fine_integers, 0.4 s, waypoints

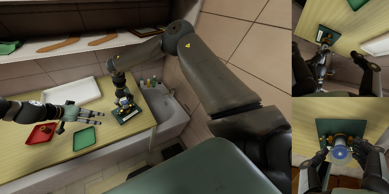R 586 -54 122, 0 1 -100, 40 -92 -1, 64, tips 0 -42 145, 23 39 147, 0 40 147, -23 39 147. L 524 156 205, 40 -41 -82, 71 70 -1, 54, tips 0 37 144, 23 -102 129, 0 -35 146, -23 -102 129. Base. Camera 129 -28 665, 62 -26 -75, -38 -92 0
58594,-5439,12212,-30663,-6387,-103,6358,0,-4153,14515,2303,3919,14679,0,3976,14670,-2303,3931,14683,52355,15649,20539,9818,23702,-3229,5435,0,3670,14433,2303,-10238,12922,0,-3535,14632,-2303,-10238,12922,0,0,0

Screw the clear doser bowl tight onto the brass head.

58577,-5445,12146,-28075,-13974,-112,3497,0,-3050,14521,2303,2871,14684,0,2978,14676,-2303,2885,14688,52345,15674,20482,9846,23727,-3237,5481,0,3666,14435,2303,-10177,12949,0,-3478,14634,-2303,-10177,12949,-24,3,2
